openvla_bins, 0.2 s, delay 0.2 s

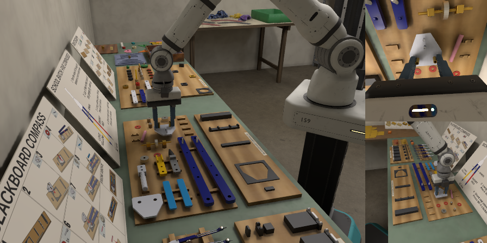R -62 6 1053, 1 90 44, -98 11 -19, 45. Base. Camera 511, -1 -90 -44

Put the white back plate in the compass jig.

155 133 106 128 128 128 82 128 128 128
